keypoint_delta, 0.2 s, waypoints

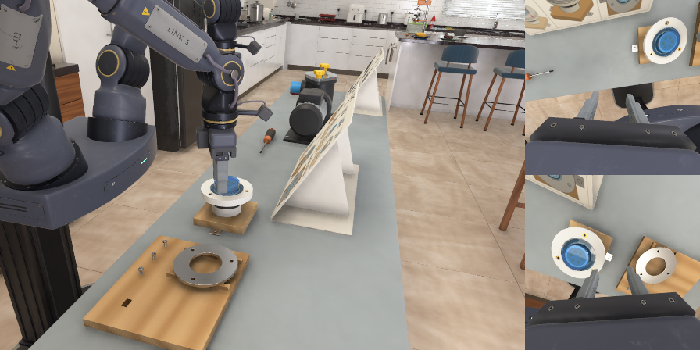R -70 350 696, 0 100 0, 22 0 -97, 50. L -92 256 957, 0 100 1, -50 0 -87, 50. Base. Camera 486, 2 43 90, 100 -5 0

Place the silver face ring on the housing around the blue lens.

R495501445478499491519499508 L502518449491499505511500491 B500500500
